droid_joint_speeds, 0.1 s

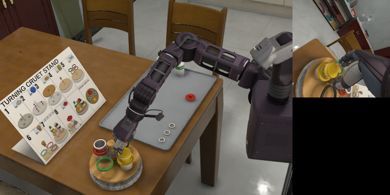R joints 106 20 -105 96 83 -44 9, 538 70 942, 26 -10 -96, 37 93 1, 50, tips 13 8 105, 20 71 106, 5 69 105, -8 34 55, -18 33 50. Torso joints 570. Base. Camera 196 894 1901, 22 -73 -65, -97 -21 -9

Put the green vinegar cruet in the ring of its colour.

[0.15, 0.65, 0.02, 0.48, -0.02, -0.15, 0.12, 0.42, 0.000, 0.000, 0.000, 0.000, 0.009, -0.010, 0.000, 0.000, 0.000, 0.000, 0.000, 0.000, 0.000, 0.000, 0.000, 0.000, 0.000, 0.000, 0.00]
